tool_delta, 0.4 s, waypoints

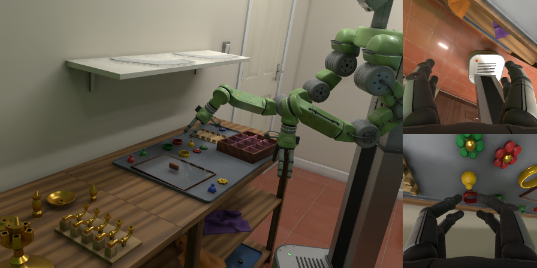R 7 582 1691, -53 84 12, -23 0 -97, 26, tips 18 -21 146, 18 21 146, -18 21 146, -18 -21 146. L 384 571 1352, 0 100 0, 4 0 100, 126, tips 18 74 147, 18 -74 147, -18 -74 147, -18 74 147. Base. Camera 657, 4 33 94, 99 -11 0

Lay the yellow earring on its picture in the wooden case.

R513500521500500500488t500504500i500495500m500495500r500505500 L500500500 B500500500
